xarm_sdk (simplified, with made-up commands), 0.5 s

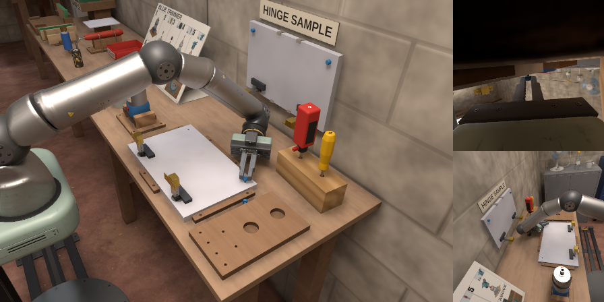R 537 -224 38, -68 -68 -28, 70 -71 1, 11. Camera 90 -778 624, 46 67 -58, 83 -56 1
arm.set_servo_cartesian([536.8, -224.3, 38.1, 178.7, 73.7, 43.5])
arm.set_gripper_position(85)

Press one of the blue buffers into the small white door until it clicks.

arm.set_servo_cartesian([537.7, -222.5, 47.0, 180.2, 72.5, 45.1])
arm.set_gripper_position(0)
